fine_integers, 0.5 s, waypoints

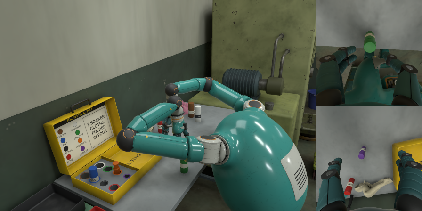R 439 20 989, 0 0 -100, 0 100 0, 126, tips 0 -75 146, 12 74 147, -12 74 147. L 267 155 991, -17 -3 -99, 17 -99 0, 61, tips 0 40 146, 12 -39 146, -12 -38 147. Base. Camera -382 1005 1643, 64 -68 -37, -74 -67 -6
43908,2039,98942,-31,-31410,1,12610,0,-7488,14559,1152,7362,14674,-1152,7362,14674,26726,15487,99116,31080,2646,-2649,6119,0,3975,14552,1151,-3861,14650,-1152,-3848,14700,0,0,0

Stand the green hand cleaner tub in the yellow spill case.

43907,2021,98948,-33,-31411,-6,12610,0,-7487,14560,1152,7360,14675,-1151,7360,14675,26714,15424,98502,31064,2639,-2654,6111,0,3934,14552,1152,-3898,14653,-1151,-3885,14703,0,-1,-1
